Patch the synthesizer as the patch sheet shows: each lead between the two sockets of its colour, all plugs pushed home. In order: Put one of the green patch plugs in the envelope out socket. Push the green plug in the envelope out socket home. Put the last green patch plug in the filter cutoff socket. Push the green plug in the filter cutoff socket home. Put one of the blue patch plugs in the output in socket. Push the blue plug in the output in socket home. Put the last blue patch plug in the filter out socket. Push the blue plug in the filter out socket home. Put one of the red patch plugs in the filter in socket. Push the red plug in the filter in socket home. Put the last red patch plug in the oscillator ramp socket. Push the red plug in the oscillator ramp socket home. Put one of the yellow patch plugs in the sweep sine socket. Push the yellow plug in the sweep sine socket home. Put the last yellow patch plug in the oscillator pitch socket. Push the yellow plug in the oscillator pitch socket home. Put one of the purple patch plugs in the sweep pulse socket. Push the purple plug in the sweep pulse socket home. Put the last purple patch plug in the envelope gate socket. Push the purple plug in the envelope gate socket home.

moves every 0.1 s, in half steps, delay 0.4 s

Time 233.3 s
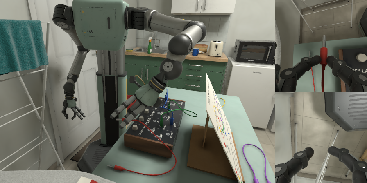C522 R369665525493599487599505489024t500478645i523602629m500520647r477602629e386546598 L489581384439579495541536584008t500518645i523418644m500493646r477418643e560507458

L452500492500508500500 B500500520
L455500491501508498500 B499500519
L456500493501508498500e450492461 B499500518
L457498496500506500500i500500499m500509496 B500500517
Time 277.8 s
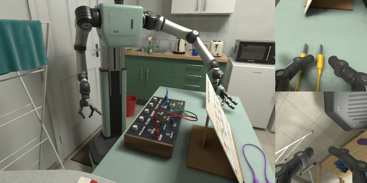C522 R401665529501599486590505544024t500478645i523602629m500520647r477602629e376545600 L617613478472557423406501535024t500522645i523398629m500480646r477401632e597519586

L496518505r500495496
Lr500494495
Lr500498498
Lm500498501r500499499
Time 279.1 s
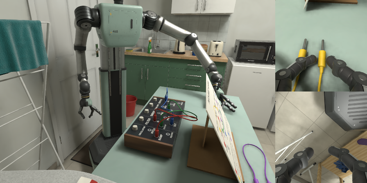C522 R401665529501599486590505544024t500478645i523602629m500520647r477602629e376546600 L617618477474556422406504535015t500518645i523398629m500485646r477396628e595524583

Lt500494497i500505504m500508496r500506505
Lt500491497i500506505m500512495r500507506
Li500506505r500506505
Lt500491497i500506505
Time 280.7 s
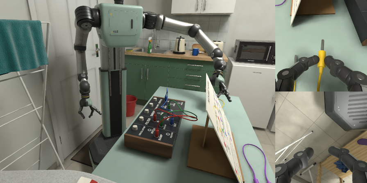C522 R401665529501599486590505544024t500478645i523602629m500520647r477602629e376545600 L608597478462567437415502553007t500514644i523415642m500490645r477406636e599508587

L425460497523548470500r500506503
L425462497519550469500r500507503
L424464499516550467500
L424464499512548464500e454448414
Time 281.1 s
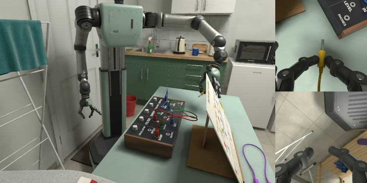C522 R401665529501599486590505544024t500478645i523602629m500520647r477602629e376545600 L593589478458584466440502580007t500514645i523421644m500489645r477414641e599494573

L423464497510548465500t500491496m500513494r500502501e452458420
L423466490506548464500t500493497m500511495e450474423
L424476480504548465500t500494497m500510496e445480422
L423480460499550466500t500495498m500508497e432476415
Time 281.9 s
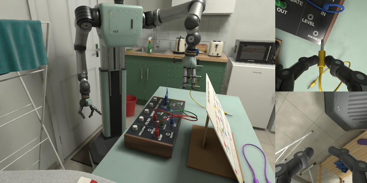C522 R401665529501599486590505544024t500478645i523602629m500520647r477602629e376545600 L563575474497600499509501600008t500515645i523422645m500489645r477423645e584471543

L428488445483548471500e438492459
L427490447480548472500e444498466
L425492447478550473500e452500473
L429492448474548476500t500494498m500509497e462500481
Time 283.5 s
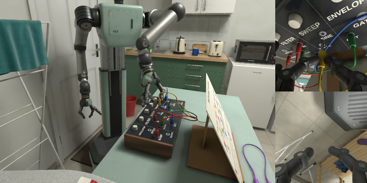C522 R401665529501599486590505544024t500478645i523602629m500520647r477602629e376545600 L522590442530579446588500548007t500514645i523422645m500490646r477421645e545482510

hold
L498508499501500503500
L501514498502500505500e534524512
L501514498e536532512
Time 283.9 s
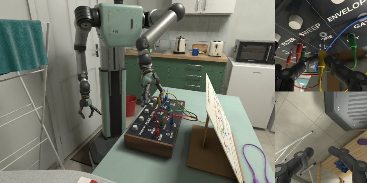C522 R401665529501599486590505544024t500478645i523602629m500520647r477602629e376545600 L522590442530579446588500548008t500515645i523420644m500489646r477420644e546483510

L498512499e526528509
L496512501
L495512502
L495514502
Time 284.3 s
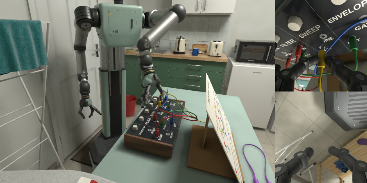C522 R401665529501599486590505544024t500478645i523602629m500520647r477602629e376545600 L523592441528580447588501548008t500515645i523419643m500489646r477419644e547484511

L497514503
hold
Li500499500m500506498r500499499
hold
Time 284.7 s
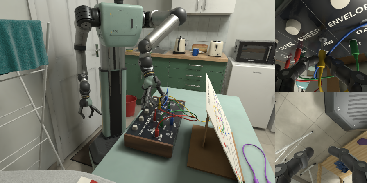C522 R401665529501599486590505544024t500478645i523602629m500520647r477602629e376545600 L523594441528580447588501548008t500515645i523419643m500489646r477419644e549488511

hold
L496502501
L496504501t500496498i500496498m500504498r500496498
Lt500501499i500488493m500498499r500489494
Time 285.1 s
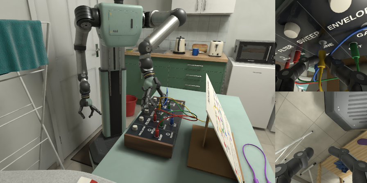C522 R401665529501599486590505544024t500478645i523602629m500520647r477602629e376545600 L523596441528580447588502548008t500515645i523418643m500489646r477419643e549489511

L497502503502500501500t500505500i500481487m500494500r500482489
L498496499508500507500t500506501i500485490m500493501r500484489
L499488496513500511500t500506501i500490492m500494501r500489491
L499486496517500512500t500503501m500497501
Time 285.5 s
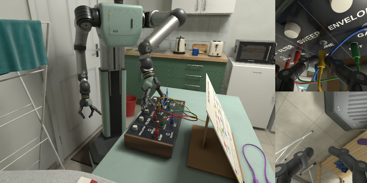C522 R401665529501599486590505544024t500478645i523602629m500520647r477602629e376545600 L523596441528580447588502548008t500514645i523416642m500489646r477416642e549490511

L498486495517500512500t500501500i500498498r500498498
L497492497512500508500i500497497
hold
hold
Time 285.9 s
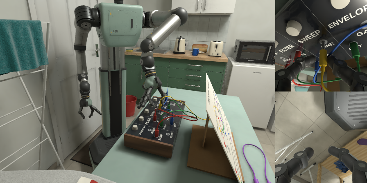C522 R401665529501599486590505544024t500478645i523602629m500520647r477602629e376545600 L523594440523585453588503548020t500520645i523399631m500482646r477399631e551488512

L497500503i500496497
hold
Li500498498
hold
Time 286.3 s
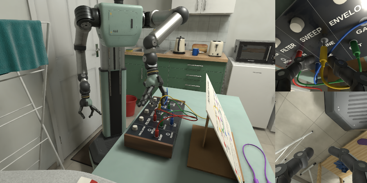C522 R401665529501599486590505544024t500478645i523602629m500520647r477602629e376545600 L523593440519589458587504548021t500520645i523400631m500481647r477397629e552487512

hold
hold
hold
hold
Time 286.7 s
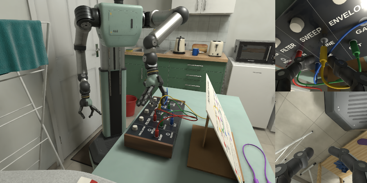C522 R401665529501599486590505544024t500478645i523602629m500520647r477602629e376545600 L523593440519589458587504548021t500520645i523397629m500481647r477397629e552487513

hold
hold
L497498503t500499500m500501500
Lt500495500m500505500
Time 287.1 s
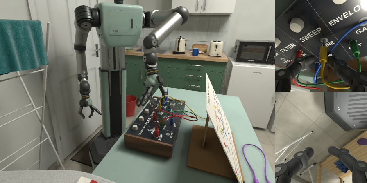C522 R401665529501599486590505544024t500478645i523602629m500520647r477602629e376545600 L523593440519589458587504548021t500520645i523397629m500481647r477397629e552487513

L497498503m500506500
Lt500495500m500506500
Lt500494500m500506500
L496500501t500499500m500506500
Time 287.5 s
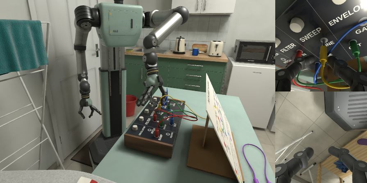C522 R401665529501599486590505544024t500478645i523602629m500520647r477602629e376545600 L523593440519589458587504548021t500520645i523397629m500482647r477397629e552487513

Lt500493497i500501501m500510496r500501501
Lt500481491i500505504m500528485r500505504
Lt500470483i500506505m500541471r500506505
Lt500467481i500506505m500544467r500506505
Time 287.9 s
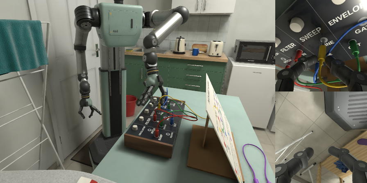C522 R401665529501599486590505544024t500478645i523602629m500520647r477602629e376545600 L523592440519589458587504548011t500515646i523397629m500487647r477397629e552486513

Li500506505r500506505
Lt500471483i500506505m500542470r500506505
Lt500475486i500507505m500537475r500507505
Lt500478489i500506504m500532480r500507504
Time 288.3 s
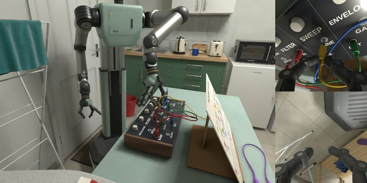C522 R401665529501599486590505544024t500478645i523602629m500520647r477602629e376545600 L523592440519589458587504548006t500514645i523402633m500490646r477402633e552486513

Lt500482492i500503502m500527485r500504503
L497506503t500486494i500502501m500522489r500503502
L496508505t500490496i500500499m500516493r500501501
L496512505501500498500t500494498i500498498m500509496r500496497
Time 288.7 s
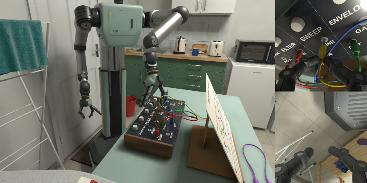C522 R401665529501599486590505544024t500478645i523602629m500520647r477602629e376545600 L523592440519589458587504548005t500513644i523409638m500490646r477409638e552486513

L497516503i500496497r500494496
L497520503t500494498i500495497m500510496r500494495
L494522504i500496497m500511496r500496497
L495522502t500493497m500513495
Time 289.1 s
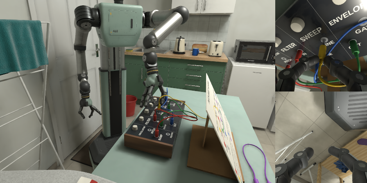C522 R401665529501599486590505544024t500478645i523602629m500520647r477602629e376545600 L523592440519589458587504548007t500513645i523412640m500489647r477412641e552486513

L496518501
L495522502t500491497i500499500m500514495
L493524502t500490496i500500501m500515494r500501501
L493526502t500489496i500501501m500516493e502518501
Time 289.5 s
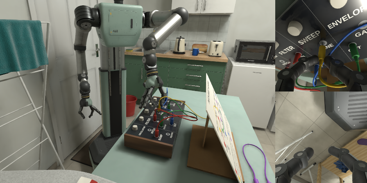C522 R401665529501599486590505544024t500478645i523602629m500520647r477602629e376545600 L523595440520589458587503548008t500514645i523407636m500488646r477406636e552488512

L495522502t500488496i500501501m500517493e504514501
L496518501t500487495i500499499m500518492r500500499
L496520501i500500499m500519492r500499499
L496524501t500486494i500500499m500520491r500501500
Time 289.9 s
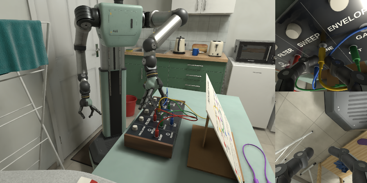C522 R401665529501599486590505544024t500478645i523602629m500520647r477602629e376545599 L523597441520589458587503548007t500514645i523405636m500489646r477405636e552489512

L496526499t500485494i500502501m500520491r500503502
Lt500485494i500503502m500519491r500504503
Lt500484494m500520491r500503502
Lt500484493i500504503m500521489r500503502
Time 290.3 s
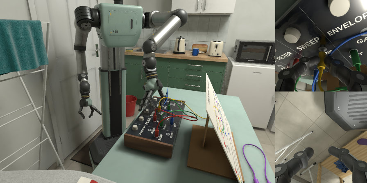C522 R401665529501599485590505544024t500478645i523602629m500520647r477602629e376545600 L523599441520589458588503548004t500514644i523406636m500491645r477406636e551490512

hold
Lt500483492m500523488r500502501
L499508496t500487495i500499499m500517492r500499499
L499502496t500497498i500492495m500504498r500492495
L498500495t500506501i500488491m500491502r500487491
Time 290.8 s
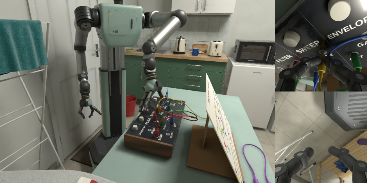C522 R401665529501599485590505544024t500478645i523602629m500520647r477602629e376546600 L523600441520589458588503548002t500513644i523410638m500493644r477410639e551491512

L498500495t500508501i500489491m500488502r500489491
L498494495t500508501m500487502
L497486497t500506501i500497498m500492501r500497497
L498480499m500498500
L497480501t500501500i500496496m500501500
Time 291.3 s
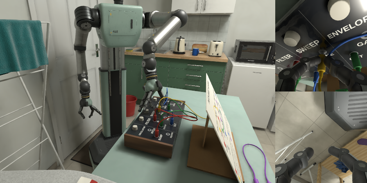C522 R401665529501599486590505544024t500478645i523602629m500520647r477602629e376546600 L523600441519589459588503548005t500514644i523403634m500492645r477404635e551491512

L498478499t500499500i500497497
L499480497
L496488499r500496496
hold
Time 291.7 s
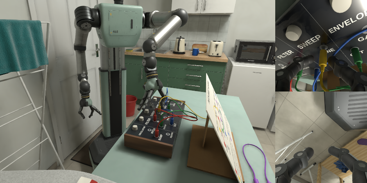C522 R401665529501599486590505544024t500478645i523602629m500520647r477602629e376545600 L523597440519589459588503548024t500521645i523400632m500480647r477401632e551489512

hold
hold
hold
hold
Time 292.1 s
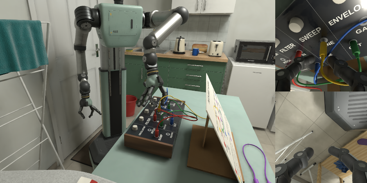C522 R401665529501599486590505544024t500478645i523602629m500520647r477602629e376545600 L523593440519589458588504548022t500521645i523398629m500481646r477400632e552487512

L497502503
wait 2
Lt500499500m500501500r500497497
L497498503t500495500m500504500
L497492503m500505500
Lt500495500m500505500
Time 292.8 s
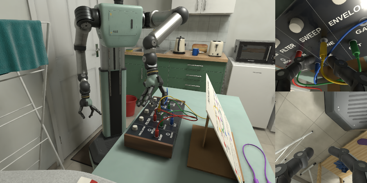C522 R401665529501599486590505544024t500478645i523602629m500520647r477602629e376545600 L523593440519589458588504548021t500520645i523398629m500481646r477400632e552487512

Lt500495500m500505500
Lt500495500m500505500
Lt500495500m500505500
L497504503t500495500m500505500
L497508503t500501500m500505500
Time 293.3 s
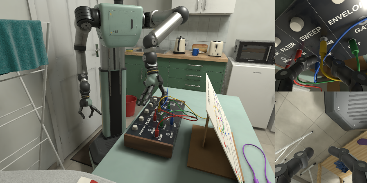C522 R401665529501599486590505544024t500478645i523602629m500520647r477602629e376545600 L523592440519589458588504548012t500516645i523398629m500486647r477401632e552486513

L495510502t500501500m500505500
L495514502t500490496i500501501m500514494r500497498
L497514501t500478489i500505504m500529482r500501500
L497514503t500468481i500506505m500541468r500504503e504508501
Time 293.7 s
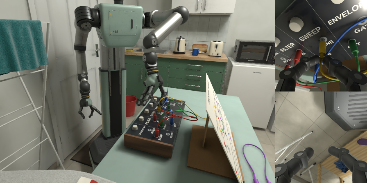C522 R401665529501599486590505544024t500478645i523602629m500520647r477602629e376545600 L523592440519589458587504548003t500512645i523398629m500491647r477401632e552486513

L497518503t500468481i500506505m500541467r500506505e506514502
L497520503t500469481i500506505r500506505e508518503
L497524503i500506505r500507505
L497528503i500507505r500506504
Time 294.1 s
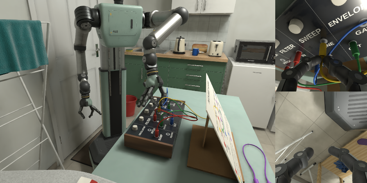C522 R401665529501599486590505544024t500478645i523602629m500520647r477602629e376545600 L523594440519589458587504548000t500511645i523400631m500494646r477401632e552487512

L496532505i500507504r500506504
L496536505i500506504r500506504
L497536503i500506504
L495528502i500507504
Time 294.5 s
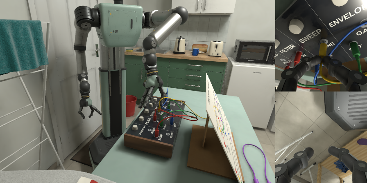C522 R401665529501599485590505544024t500478645i523602629m500520647r477602629e376545600 L523594440519588457587504548000t500511644i523407637m500493646r477409638e552487512

Li500504502r500501500
hold
Li500501500
Li500502501r500503501
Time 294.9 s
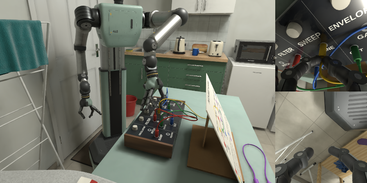C522 R401665529501599486590505544024t500478645i523602629m500520647r477602629e376546600 L523596440519588457587504548000t500510644i523414642m500493646r477415642e551489512

Lm500541468r500504502
L496516505t500476486i500497499m500534476r500499500
L495508507t500493496i500488492m500512492r500488493
L494504506t500509500i500483489m500491499r500486491
Lt500512501m500486501r500488491
Lt500513501i500488491m500485502r500490492
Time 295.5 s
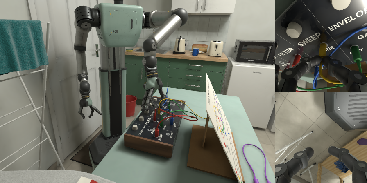C522 R401665529501599485590505544024t500478645i523602629m500520647r477602629e376546600 L523596440519588457587504548000t500510644i523419644m500493646r477418643e551489512

Lt500512501m500490502r500492493
Lt500505501i500496496m500497501r500494495
Lt500501500
Lt500498500m500501500
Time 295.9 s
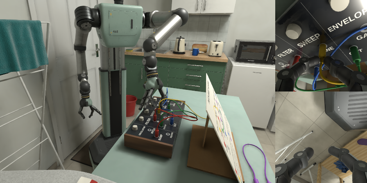C522 R401665529501599486590505544024t500478645i523602629m500520647r477602629e376545600 L523597441519589458587504548010t500515644i523404635m500488645r477406636e551489512

hold
hold
L494488506
L491472514
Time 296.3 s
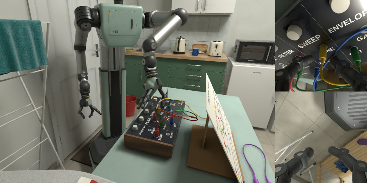C522 R401665529501599486590505544024t500478645i523602629m500520647r477602629e376545600 L523597441519589458588504548028t500524645i523399630m500479647r477398629e551489512

L486456523
L481444531e521466514
L478430533e518454515
L479420531e518452517
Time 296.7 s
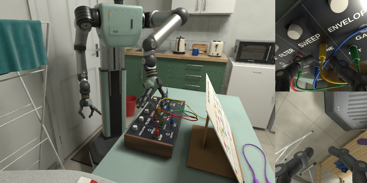C522 R401665529501599486590505544024t500478645i523602629m500520647r477602629e376545600 L522595441519589458588504548026t500523645i523398629m500479647r477397629e551488512

L483414524e522450522
L488410517e521450524
L489406513e521450526
L489410513e520452528
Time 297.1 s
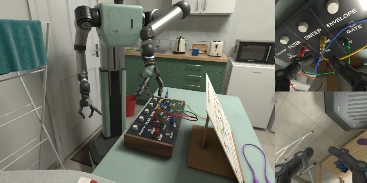C522 R401665529501599486590505544024t500478645i523602629m500520647r477602629e376545600 L519581448519589458588504548026t500523645i523398629m500479647r477397629e553479514

L490440509
L494476504
hold
hold
